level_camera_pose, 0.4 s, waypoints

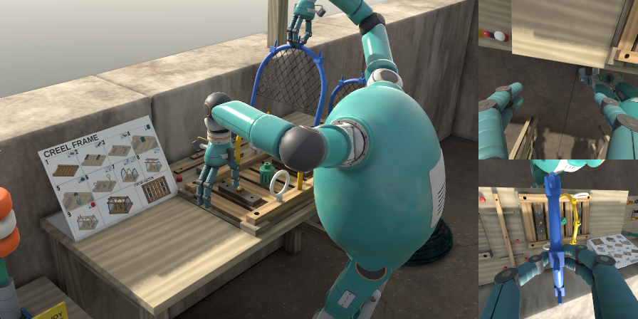R 203 460 1852, -21 95 -22, -67 -30 -68, 17, tips 0 -19 145, 12 14 146, -12 14 146. L -53 690 1211, -1 100 -1, 61 1 79, 110, tips 0 65 145, 12 -63 146, -12 -63 147. Base. Camera 955, 0 44 90, 100 0 0
R551615713479595478433470432017t500500500i500500500m500500500 L487672553499600499561501579110t500500500i500500500m500500500 B500500500

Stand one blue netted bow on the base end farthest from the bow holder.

R530608690479595479433470432002t500515494i500488495m500488495 Li500499500
